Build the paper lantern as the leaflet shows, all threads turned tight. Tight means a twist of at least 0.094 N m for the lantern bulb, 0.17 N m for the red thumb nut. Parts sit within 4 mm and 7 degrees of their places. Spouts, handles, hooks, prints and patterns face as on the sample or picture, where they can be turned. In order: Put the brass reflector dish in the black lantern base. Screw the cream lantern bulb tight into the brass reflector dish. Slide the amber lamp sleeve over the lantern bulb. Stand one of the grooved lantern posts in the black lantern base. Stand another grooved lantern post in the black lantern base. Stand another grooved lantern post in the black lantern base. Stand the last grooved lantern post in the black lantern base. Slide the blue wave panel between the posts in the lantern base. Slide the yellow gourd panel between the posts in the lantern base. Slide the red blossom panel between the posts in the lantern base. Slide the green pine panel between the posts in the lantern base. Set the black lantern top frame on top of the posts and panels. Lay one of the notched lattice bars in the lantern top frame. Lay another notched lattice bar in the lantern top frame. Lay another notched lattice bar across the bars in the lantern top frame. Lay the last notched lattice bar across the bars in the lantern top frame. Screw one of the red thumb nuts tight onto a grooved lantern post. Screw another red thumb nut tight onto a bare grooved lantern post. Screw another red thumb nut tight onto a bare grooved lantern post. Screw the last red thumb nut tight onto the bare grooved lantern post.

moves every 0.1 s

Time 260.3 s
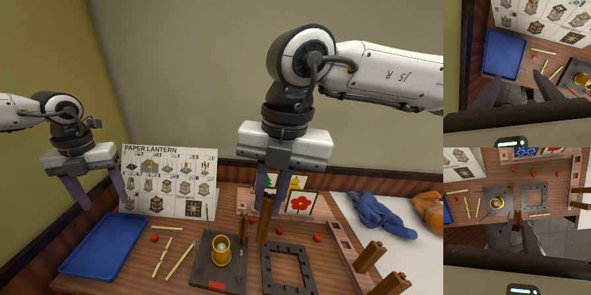C530 R521566302501600501595499468022e594512299 L420588324500600500596500528080e395509254

R469495492500485501500
R483497495500492501500
hold
R500500500500500500500
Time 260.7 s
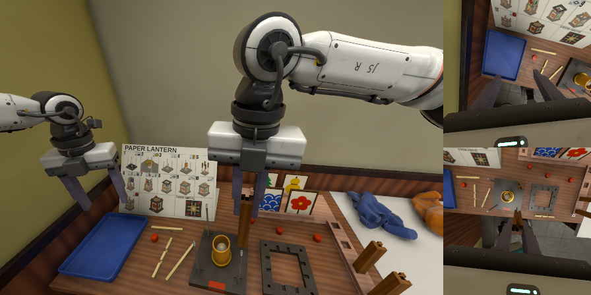C530 R512565299500600501598500482022e586510302 L420588324500600500596500528080e395509254

hold
hold
R500503496
R499505492
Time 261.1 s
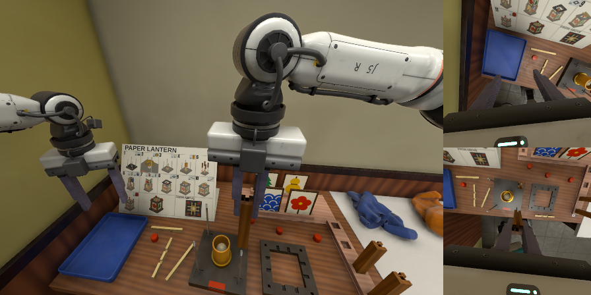C530 R512565298500600501598500482022e586510302 L420588324500600500596500528080e395509254

R499506492
R499506495
R500507498
R500507500
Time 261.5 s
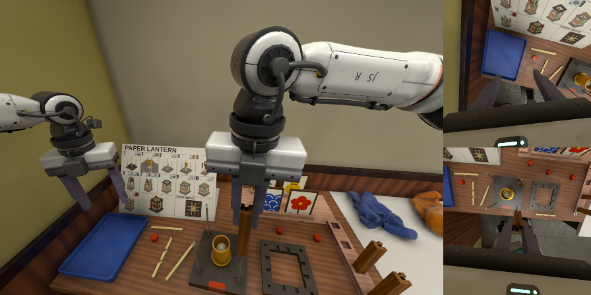C530 R511568296500600501598500482022e585511303 L420588324500600500596500528080e395509254

hold
hold
R500500500
hold
R500503500
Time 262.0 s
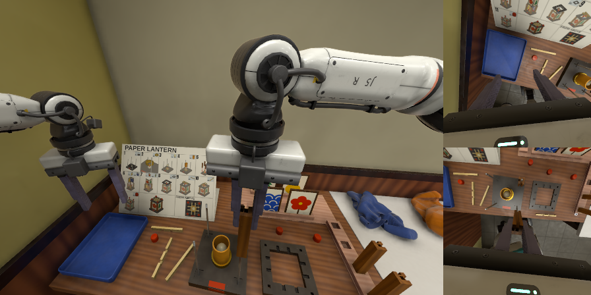C530 R512569296500600501598500482022e586511303 L420588324500600500596500528080e394509254

R500514500
R500527500
R500538500e503515505
R500543500e502518506
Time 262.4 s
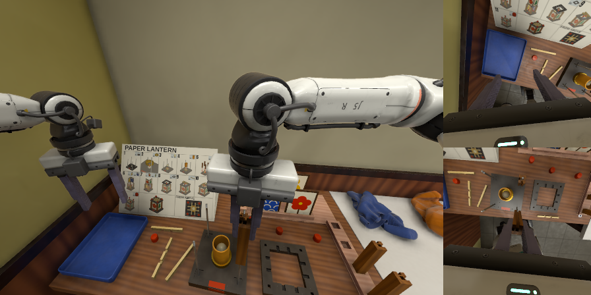C530 R511580296500600500598500482022e586516305 L420588324500600500596500528080e395509254

R500545500e501521507
R500545500e500519506
R500540500
R500533500
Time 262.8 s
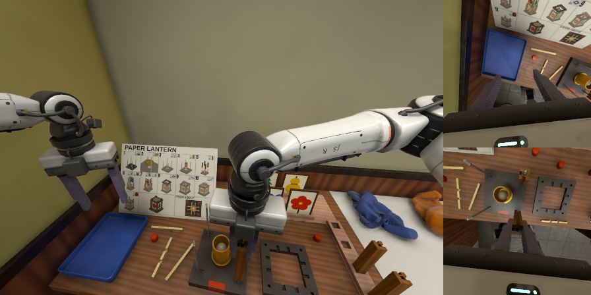C530 R512600296500600500598500482022e585524307 L420588324500600500596500528080e394509254

R500523500
R500513500
R500509500
R500508500
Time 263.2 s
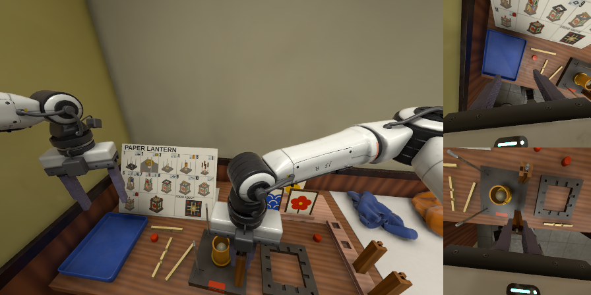C530 R512607296500600501598500482022e585528309 L420588324500600500596500528080e395509254

R500508500
R500507500
R500504500
hold
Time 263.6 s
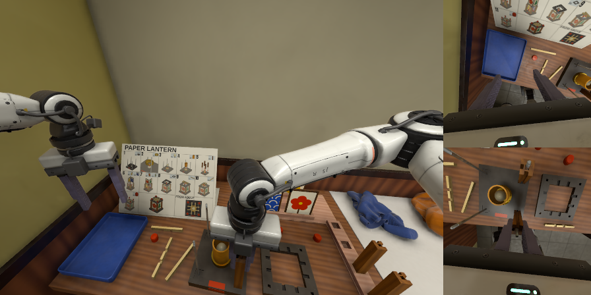C530 R511610296500600501598500482022e584530309 L420588324500600500596500528080e395509254

hold
R500501500500500500513
hold
hold
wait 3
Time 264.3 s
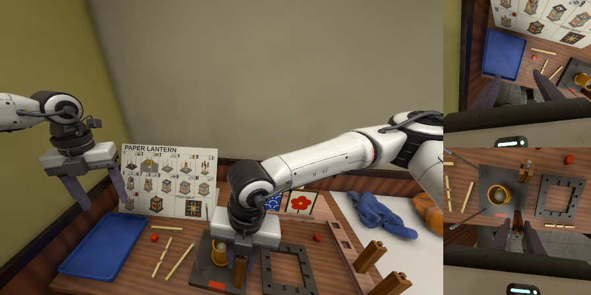C530 R512610296500600501598500482035e584530309 L420588324500600500596500528080e395509254

hold
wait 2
R500485501
R501469501
R504458500e508478493
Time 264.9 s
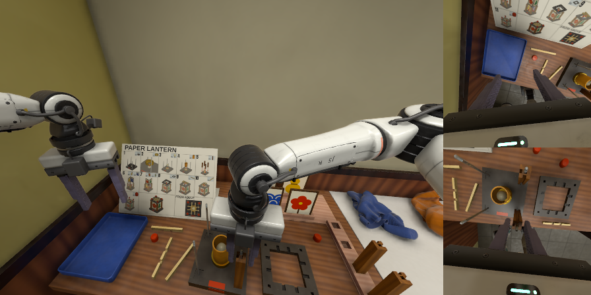C530 R512601296500600501598500482035e585527308 L420588324500600500596500528080e395509254

R509455500500501500504e513477490
R525466502499511500500e529486484
R542482504499522500500
R551496505500526500500
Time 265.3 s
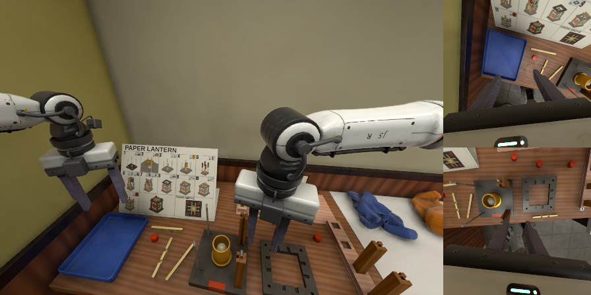C530 R525589298499600500592501460039e598521301 L420588324500600500596500528080e394509254

R553505505500525499500
R552508505500525499500
R552509505500525499500
R553509506499525499500
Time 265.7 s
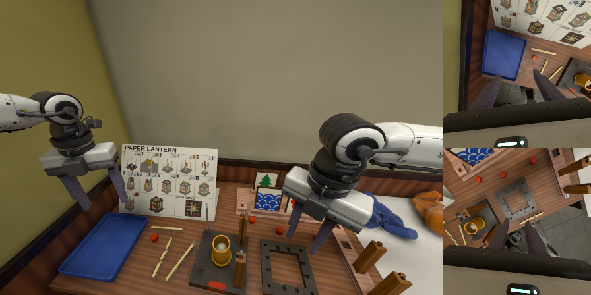C530 R549592300500600500570501429039e620530284 L420588324500600500596500528080e394509254

R553508506499525500500
R552508506500525499500
R552508505500525499500
R553508505500524499500
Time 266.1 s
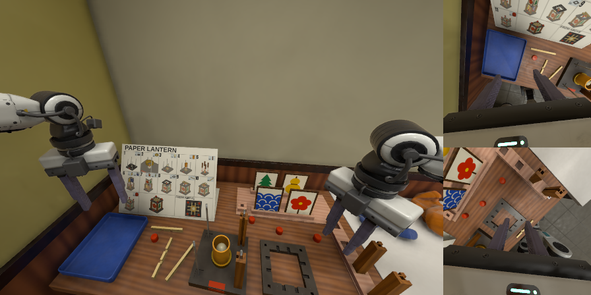C530 R572596302499600500537500407039e633539263 L420588324500600500596500528080e394509254

R553508506500524499500
R552508506500525499500e507518463
R551508506500524499500
R545507506500521499500
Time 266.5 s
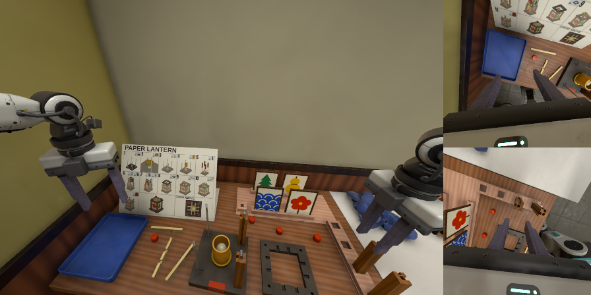C530 R595600305499600499501499400039e637547245 L420588324500600500596500528080e394509254

R536505504500517498500
R520502503501510499500
R506501501501503499500
hold
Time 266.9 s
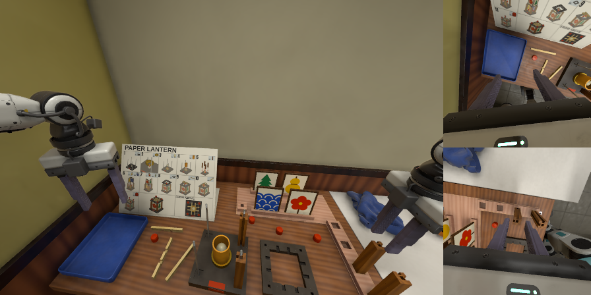C530 R603601306500600500488500401039e637548240 L420588324500600500596500528080e394509254

hold
hold
hold
R500508501500501500500
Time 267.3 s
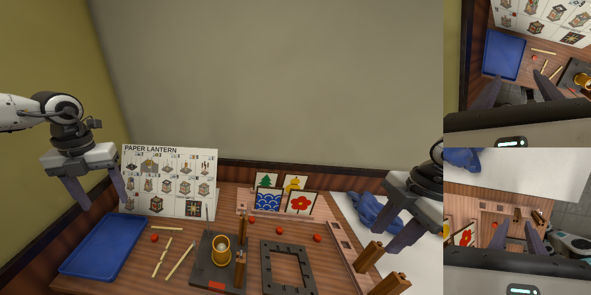C530 R603601306500600500488500401039e637548240 L420588324500600500596500528080e395509254

R500517501500502500500
R500521500
R500521499
R500520500e500504497
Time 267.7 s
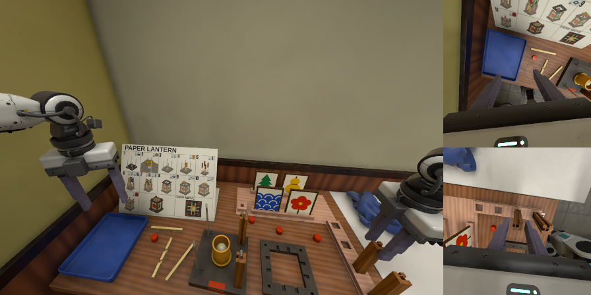C530 R603610306500600500487500401039e637548239 L420588324500600500596500528080e395509254

R500517500
R500510500
hold
hold
R500500500500500500493
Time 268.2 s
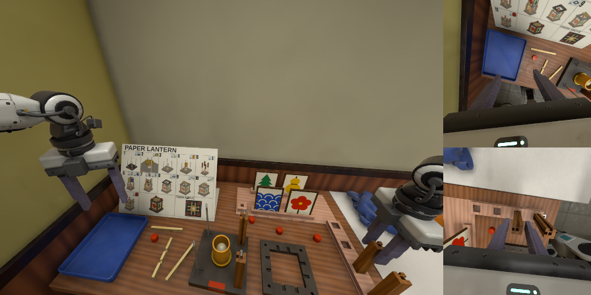C530 R603614306500600500487500401039e637548239 L420588324500600500596500528080e395509254

hold
hold
hold
R500499500500500500493
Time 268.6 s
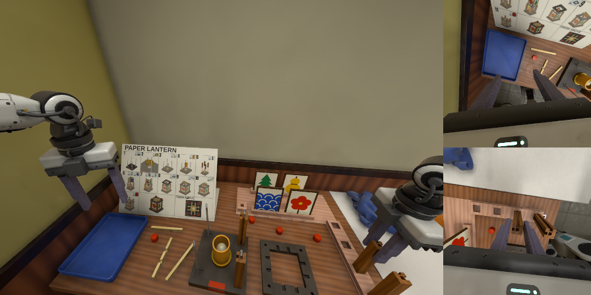C530 R603614306500600500487500401025e637548239 L420588324500600500596500528080e395509254

hold
R500500500500500500493
hold
R500500500500500500493
hold
R500500500500500500493
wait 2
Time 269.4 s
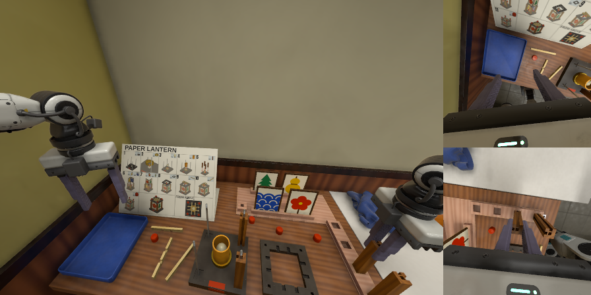C530 R603614306500600500487500401022e637548239 L420588324500600500596500528080e395509254

R500489500
R498478500
R490474500500504500500
R481474499499508500500
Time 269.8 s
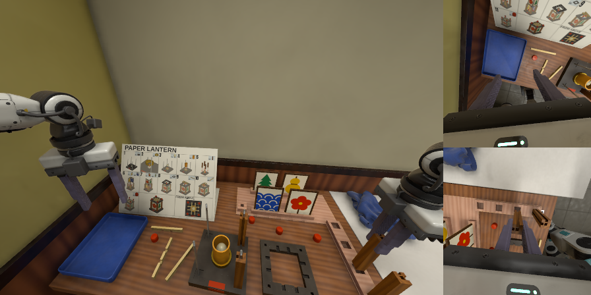C530 R599604306500600500483500402022e637548240 L420588324500600500596500528080e394509254

R469475498499512500500
R459476497500516500500
R456476496500517500500
R455476497500517501500
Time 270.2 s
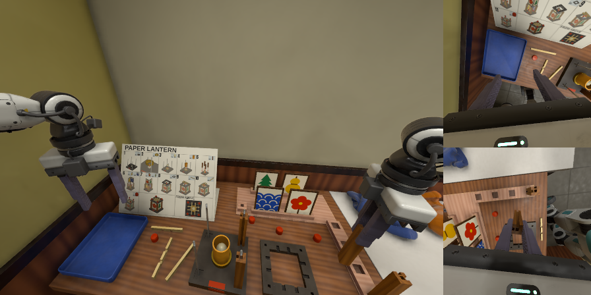C530 R582593304501600500460501408022e636543252 L420588324500600500596500528080e395509254

R455476497500518501500
R455476497500518501500
R455477499499518501500e481477541
R454478501499518501500e476471541
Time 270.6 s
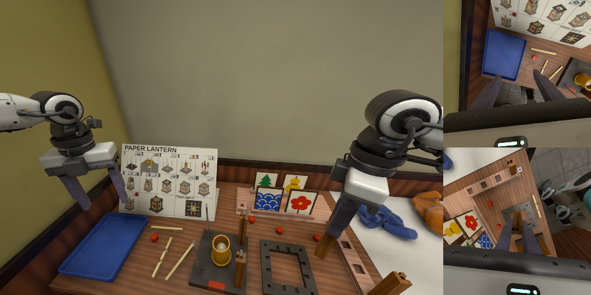C530 R561583303500600500437500423022e629534271 L420588324500600500596500528080e395509254

R454479503500519500500
R454481504500519500500
R453482506500519501500
R453484509500520501500
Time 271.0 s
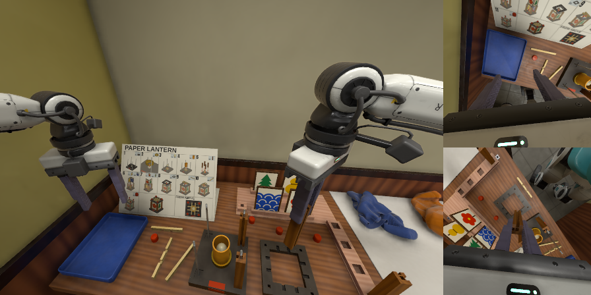C530 R541574305501600499417500444022e614521288 L420588324500600500596500528080e395509254

R452486512501520501500
R452487514501520501500e458477523
R453489516500520501500e457479519
R454491518500519500500
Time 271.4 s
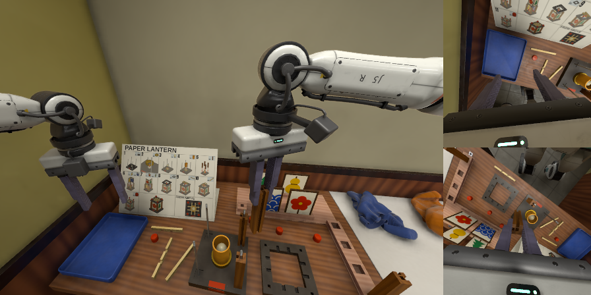C530 R519569312501600499404500472022e595511299 L420588324500600500596500528080e395509254

R454493520501519500500
R454494522501520501500
R455493522501520501500
R457494521501519501500
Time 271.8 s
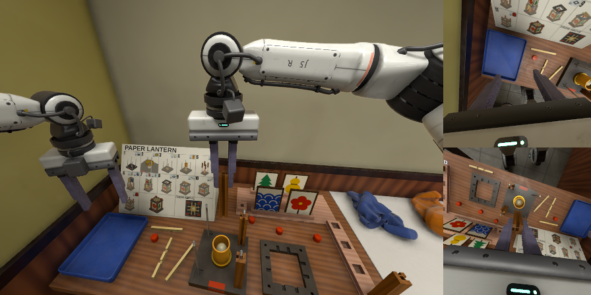C530 R499566321500600499400501502022e574507304 L420588324500600500596500528080e395509254

R462495518501516500500
R471496514501512500500
R485498508501507501500
hold
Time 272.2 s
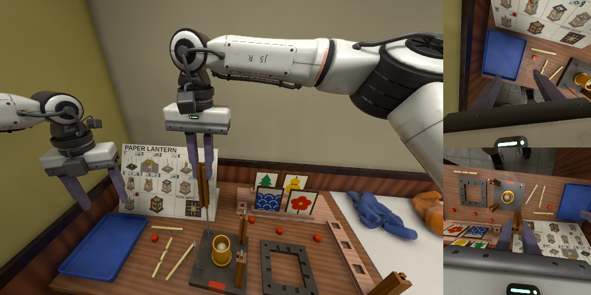C530 R488564326500600500402500518022e560505305 L420588324500600500596500528080e395509254

R501500501
hold
R500500501
R501502505
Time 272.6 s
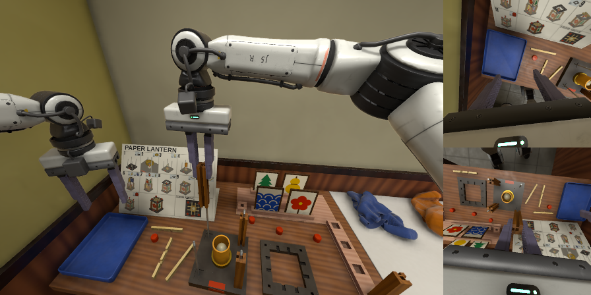C530 R488565326500600500402500518022e560505305 L420588324500600500596500528080e395509254

R502505510
R502506509
R501507506
R500507503
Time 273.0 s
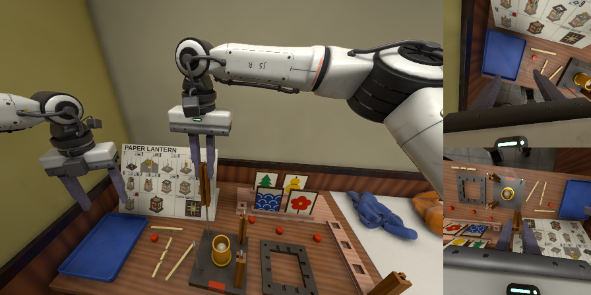C530 R489567330500600500402500518022e560507306 L420588324500600500596500528080e394509254

R500507501
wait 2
R500500500
hold
R500502500
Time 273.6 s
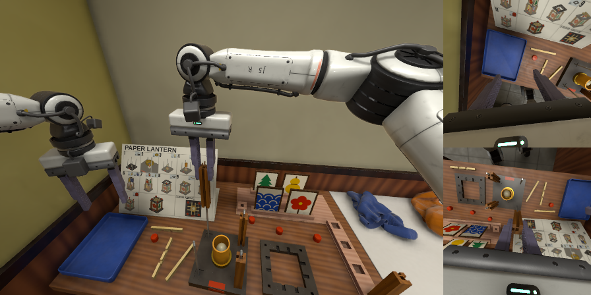C530 R489569330500600500402500518022e560508306 L420588324500600500596500528080e394509254

R500514500
R500527500
R500538500
R500544500e501515506
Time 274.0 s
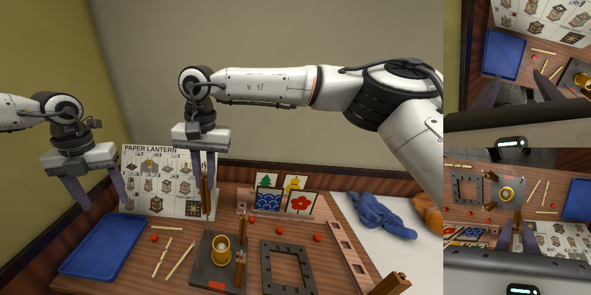C530 R489580330500600500402500518022e561513308 L420588324500600500596500528080e394509254

R500546500
R500545500
R501540500
R500534500
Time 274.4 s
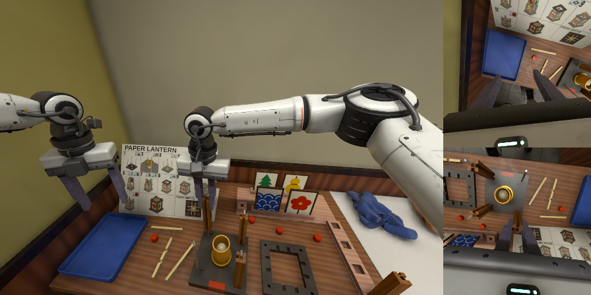C530 R489600330500600500402500518022e561520311 L420588324500600500596500528080e394509254

R500523500
R500513500
R500509500
R500508500
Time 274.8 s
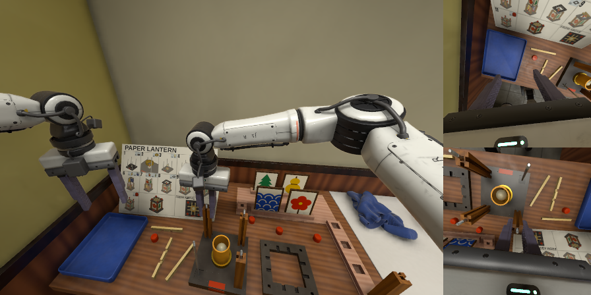C530 R489607330500600500402500518022e560524312 L420588324500600500596500528080e394509254

R500508500
R500507500
R500504500
hold
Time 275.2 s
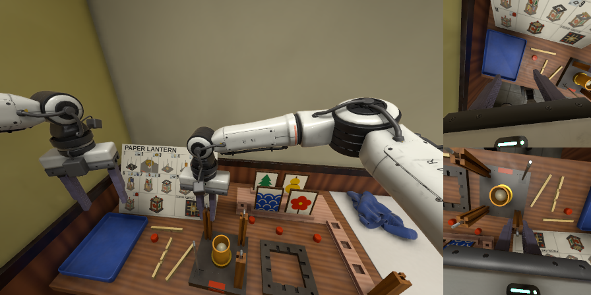C530 R489610330500600500402500518022e560526312 L420588324500600500596500528080e394509254

hold
R500501500500500500513
hold
hold
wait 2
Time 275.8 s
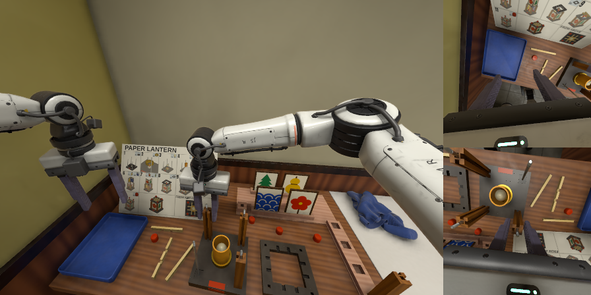C530 R489610330500600500402500518035e560526312 L420588324500600500596500528080e395509254

hold
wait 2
R500485501
R501469500
R508459497
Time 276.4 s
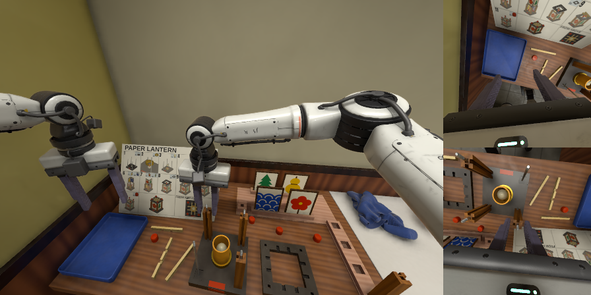C530 R489601329500600500402500518035e561523311 L420588324500600500596500528080e395509254

R518458493499500500504
R532468488
R544481483500499499500
R549489481e548492486
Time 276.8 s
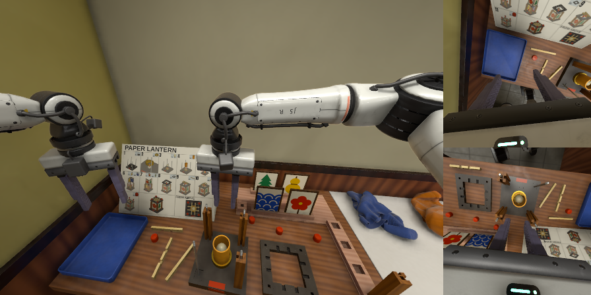C530 R505589324500600500401500517035e575516308 L420588324500600500596500528080e394509254

R550493481e549496483
R551494481499499500500e550502480
R551495481e549506477
R551498481499499499500e547508474
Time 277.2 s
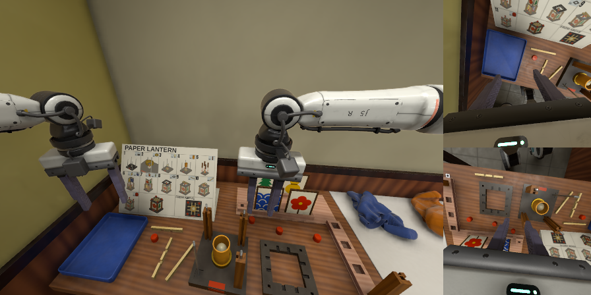C530 R527586315499600500401499516039e598516299 L420588324500600500596500528080e394509254

R552500481
R551502481
R551504481499499499500
R551506481
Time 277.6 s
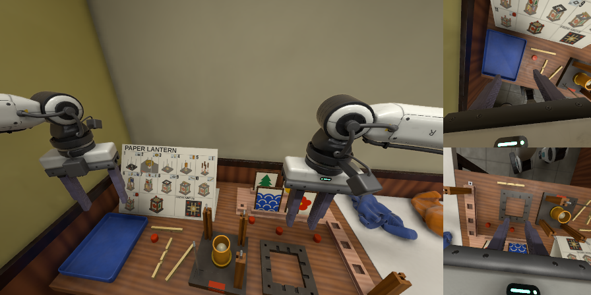C530 R550587307499600500401499515039e619524284 L420588324500600500596500528080e394509254

R551508481500499499500
R551511481
R551513481
R550514482499499499500
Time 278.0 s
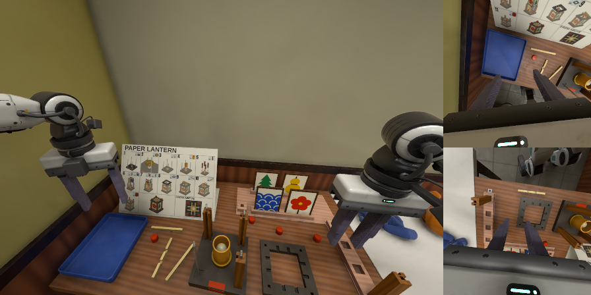C530 R572592299499600500401499514039e633540261 L420588324500600500596500528080e394509254

R550515482e512539445
R549516481e507534442
R548516482500499499500e501520443
R543513484e499504448
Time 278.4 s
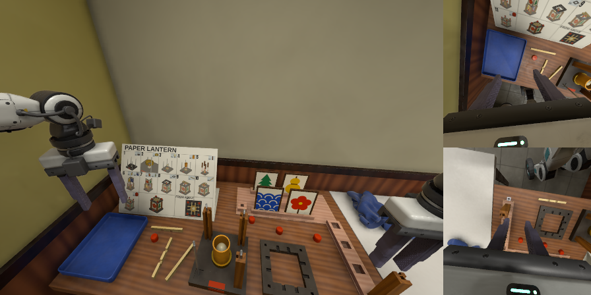C530 R593598291499600500401499512039e636553236 L420588324500600500596500528080e394509254

R534510487e497496461
R520506493e498495479
hold
hold
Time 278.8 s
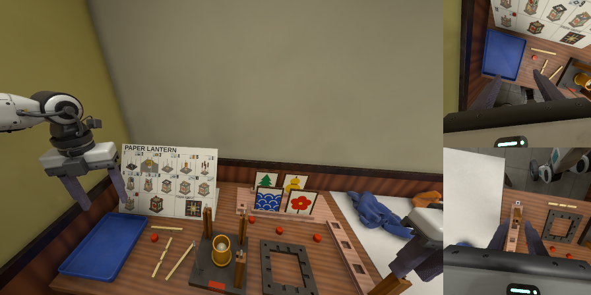C530 R600600288500600500401500512039e636552224 L420588324500600500596500528080e394509254

hold
R500509500e500495497
R500518501e500490496
R500521501e500492496
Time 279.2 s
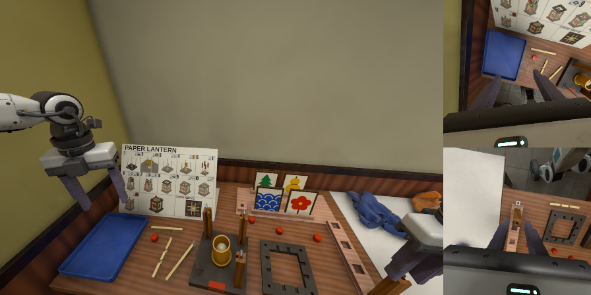C530 R600606288500600500401500512039e636550223 L420588324500600500596500528080e395509254

R500521500
R501520500
R501517500
R500510500
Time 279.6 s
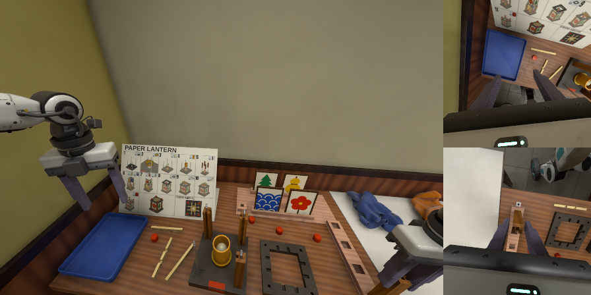C530 R601614288500600500401500512039e636548222 L420588324500600500596500528080e394509254

hold
hold
R500499500500500500493
hold
hold
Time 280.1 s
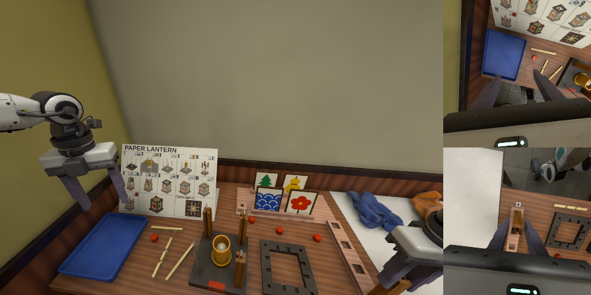C530 R601614288500600500401500512033e636548222 L420588324500600500596500528080e395509254

hold
R500500500500500500493
hold
R500500500500500500493
